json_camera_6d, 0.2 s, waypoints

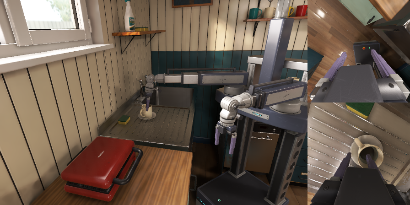R -53 45 1399, -13 93 36, -9 -37 92, 48. L 360 228 920, 4 92 38, -49 -31 81, 80. Camera 1564, -4 -92 -38
{"right": {"position": [-0.053, 0.045, 1.399], "rotation": [-0.988, -0.083, -0.130, -0.090, -0.371, 0.924], "gripper": 0.048}, "left": {"position": [0.360, 0.228, 0.920], "rotation": [-0.868, 0.219, -0.445, -0.495, -0.312, 0.811], "gripper": 0.080}}

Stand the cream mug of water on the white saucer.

{"right": {"position": [-0.052, 0.043, 1.399], "rotation": [-0.988, -0.083, -0.129, -0.090, -0.371, 0.924], "gripper": 0.048}, "left": {"position": [0.360, 0.227, 0.919], "rotation": [-0.868, 0.218, -0.445, -0.495, -0.312, 0.811], "gripper": 0.080}}
